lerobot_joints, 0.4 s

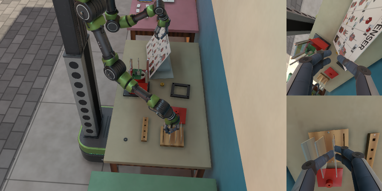R joints 29 13 62 27 -43 136, 534 -431 100, -2 0 -100, -100 -2 2, 0, tips 0 -7 144, 12 7 146, -12 7 146. L joints 0 -3 124 -10 -97 -152, 428 213 338, -20 -17 -97, 84 47 -26, 14, tips 0 16 145, 12 -15 146, -12 -15 146. Torso joints 827. Base. Camera 453 -1459 1538, -6 67 -74, 100 9 0
{"right_j1.pos": 28.6, "right_j2.pos": 12.7, "right_j3.pos": 62.3, "right_j4.pos": 26.8, "right_j5.pos": -43.3, "right_j6.pos": 135.9, "right_grip.pos": 0, "right_thumb_x.pos": 0.0, "right_thumb_y.pos": -6.8, "right_thumb_z.pos": 144.1, "right_index_x.pos": 11.5, "right_index_y.pos": 6.7, "right_index_z.pos": 146.2, "right_middle_x.pos": -11.5, "right_middle_y.pos": 6.7, "right_middle_z.pos": 146.2, "left_j1.pos": -0.4, "left_j2.pos": -3.5, "left_j3.pos": 123.8, "left_j4.pos": -10.2, "left_j5.pos": -96.8, "left_j6.pos": -152.1, "left_grip.pos": 11, "left_thumb_x.pos": 0.0, "left_thumb_y.pos": 15.9, "left_thumb_z.pos": 145.1, "left_index_x.pos": 11.5, "left_index_y.pos": -15.2, "left_index_z.pos": 146.4, "left_middle_x.pos": -11.5, "left_middle_y.pos": -15.4, "left_middle_z.pos": 146.1, "t1.pos": 826.7, "forward.pos": 0.0, "left.pos": 0.0, "turn_left.pos": 0.0}

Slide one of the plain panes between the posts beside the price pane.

{"right_j1.pos": 28.7, "right_j2.pos": 11.8, "right_j3.pos": 65.4, "right_j4.pos": 25.9, "right_j5.pos": -45.2, "right_j6.pos": 137.2, "right_grip.pos": 0, "right_thumb_x.pos": 0.0, "right_thumb_y.pos": 21.7, "right_thumb_z.pos": 125.5, "right_index_x.pos": 11.5, "right_index_y.pos": -17.2, "right_index_z.pos": 132.4, "right_middle_x.pos": -11.5, "right_middle_y.pos": -17.2, "right_middle_z.pos": 132.3, "left_j1.pos": -0.4, "left_j2.pos": -3.5, "left_j3.pos": 123.8, "left_j4.pos": -10.2, "left_j5.pos": -96.8, "left_j6.pos": -152.1, "left_grip.pos": 11, "left_thumb_x.pos": 0.0, "left_thumb_y.pos": 16.7, "left_thumb_z.pos": 145.0, "left_index_x.pos": 11.5, "left_index_y.pos": -15.5, "left_index_z.pos": 146.3, "left_middle_x.pos": -11.5, "left_middle_y.pos": -14.8, "left_middle_z.pos": 146.1, "t1.pos": 826.7, "forward.pos": 0.0, "left.pos": 0.2, "turn_left.pos": 0.0}
